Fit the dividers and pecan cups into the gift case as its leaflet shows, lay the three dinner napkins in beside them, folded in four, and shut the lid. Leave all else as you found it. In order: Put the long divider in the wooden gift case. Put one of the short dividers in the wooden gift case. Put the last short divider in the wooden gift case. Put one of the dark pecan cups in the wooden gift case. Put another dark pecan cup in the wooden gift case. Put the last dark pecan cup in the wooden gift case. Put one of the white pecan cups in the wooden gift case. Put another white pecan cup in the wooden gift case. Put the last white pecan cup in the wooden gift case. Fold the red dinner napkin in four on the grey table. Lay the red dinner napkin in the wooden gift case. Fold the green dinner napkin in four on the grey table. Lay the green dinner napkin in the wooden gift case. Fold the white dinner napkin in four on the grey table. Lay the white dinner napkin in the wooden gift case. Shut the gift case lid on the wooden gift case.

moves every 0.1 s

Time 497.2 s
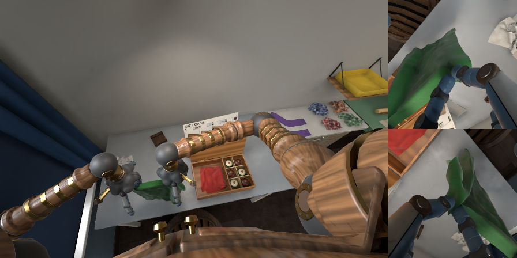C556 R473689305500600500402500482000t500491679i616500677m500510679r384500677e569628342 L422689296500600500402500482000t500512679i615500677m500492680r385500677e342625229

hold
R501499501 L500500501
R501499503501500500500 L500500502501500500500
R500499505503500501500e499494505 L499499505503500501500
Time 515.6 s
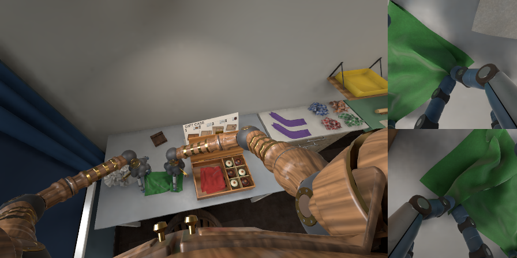C556 R463764338494600500400494494000t500491679i616500677m500510679r384500677e557640333 L411764335507600500400507494000t500510678i615500677m497491680r385500677e358637262

R501504503 L500504503
R501503501500501500500 L500502501
hold
R502499499500500500500 L501499499500501500500
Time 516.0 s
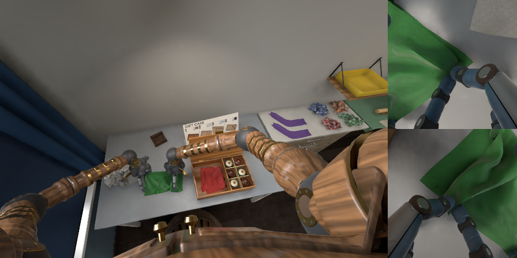C556 R463765339494600500400494495000t500491679i616500677m500510679r384500677e557641332 L411765336507600500400507494000t500510678i615500677m497491680r385500677e359637262

L501499499
hold
R501500500
hold
hold
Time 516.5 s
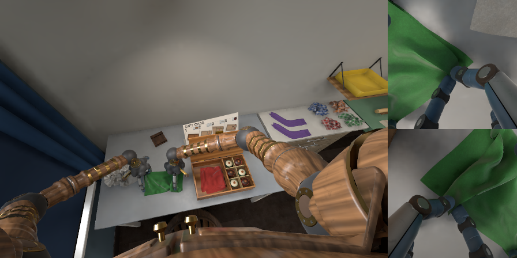C556 R463765339494600499400494495000t500491679i616500677m500510679r384500677e557641332 L411765336507600500400507495000t500510678i615500677m497491680r385500677e359637263

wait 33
L500500500
R501500500 L500501500
R500502501500500501500 L500503501501500499500
R500503501 L499504502
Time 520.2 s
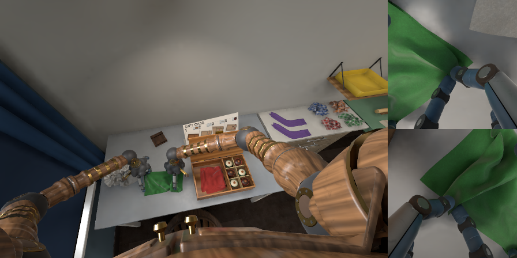C556 R463766339493600499400493495000t500491679i616500677m500510679r384500677e556641332 L411766336508600500400508495000t500510678i615500677m497491680r385500677e359638263

R500503502500500501500 L498505502500500499500
R499504502 L498506502500500499500
R499504502500500502500 L498506503
R500504502 L498506503500500499500
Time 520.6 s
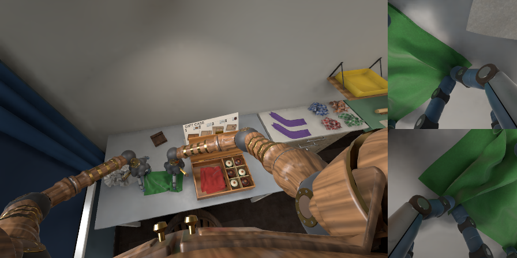C556 R462768340491600499401491494000t500491679i616500677m500510679r384500677e556642331 L410769338509600500401509495000t500510678i615500677m497491680r385500677e361639263

R501504503 L499507501
R500504502500500501500 L500507500
R501504501 L501507499
R501504499 L501505499
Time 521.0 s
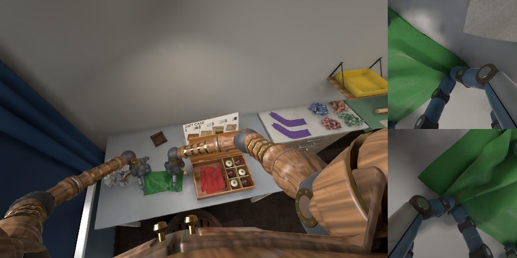C556 R461770341490600499401490494000t500492679i616500677m500510679r384500677e555643330 L409772338510599500401510495000t500510678i615500677m497491680r385500677e362640264

R501503499 L500503499
L500502500
R502500499
L501499499
